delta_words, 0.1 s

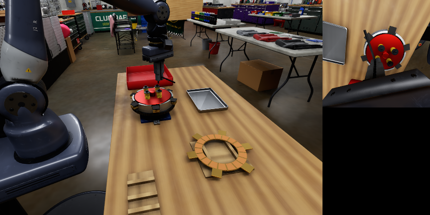R -17 256 669, 0 100 1, -75 1 -66, 4. Base. Camera 1228, -2 51 86, 100 4 0

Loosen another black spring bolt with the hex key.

R left 5 down 4 away 6 close 4 B500500500
